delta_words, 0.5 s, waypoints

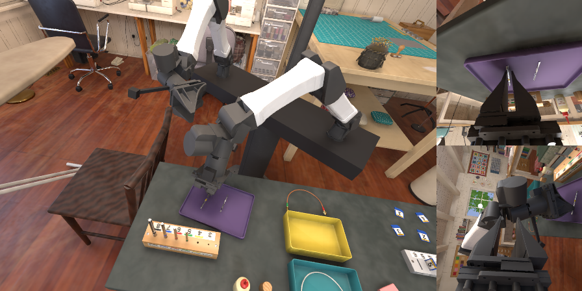R -43 320 412, 65 8 -76, -12 99 -1, 28. L 28 529 320, -18 90 -40, 91 0 -41, 8. Camera 547, 7 72 69, 100 -9 0

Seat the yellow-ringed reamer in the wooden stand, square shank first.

R tipaway 0 L right 0 tipaway 0 close 8
